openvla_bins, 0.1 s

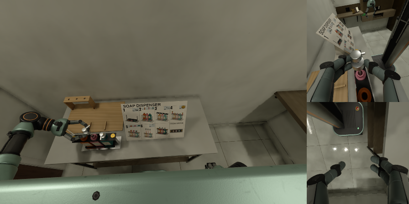R 299 391 613, 0 56 83, -5 -83 56, 60, tips 0 -39 145, 12 38 146, -12 38 146. L -376 163 656, 86 31 41, -12 90 -42, 22, tips 0 22 145, 12 -15 146, -12 -20 146. Base. Camera 1685, 0 -56 -83

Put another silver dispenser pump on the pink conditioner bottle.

128 128 128 128 128 128 122 128 128 128 128 128 128 128 128 128 128 133 135 128 128 128 15 128 128 128 128 128 128 128 128 128 128 128 128
